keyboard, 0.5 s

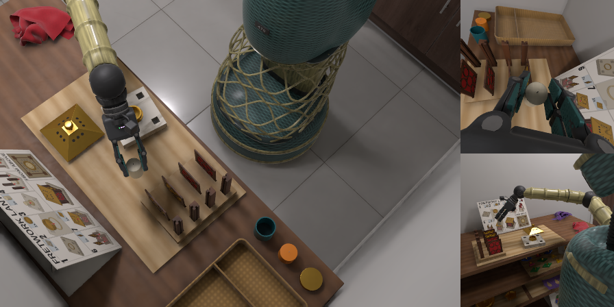R -178 1298 498, 24 72 -65, -94 0 -35, 38. Camera 1506, 5 92 38, 100 -6 0

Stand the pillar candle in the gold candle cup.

> a18 f22 w117 e13 x10
